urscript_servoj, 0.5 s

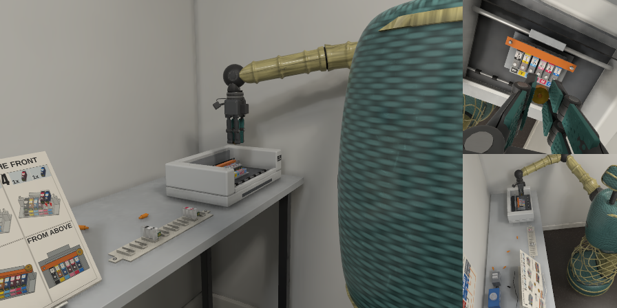R joints 126 59 49 91 108 80 -165, 770 -491 192, 0 1 -100, 16 -99 -1, 20. Torso joints 595. Base. Camera -9 667 409, 56 -81 -20, -82 -57 -2
servoj([2.1920, 1.0258, 0.8472, 1.5819, 1.8894, 1.4016, -2.8865])
rq_move(210)
set_torso([0.595])
set_base([0.000, 0.000, 0.0000])

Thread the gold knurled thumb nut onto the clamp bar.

servoj([2.1077, 0.9792, 0.8262, 1.4116, 1.9109, 1.3417, -2.7396])
rq_move(255)
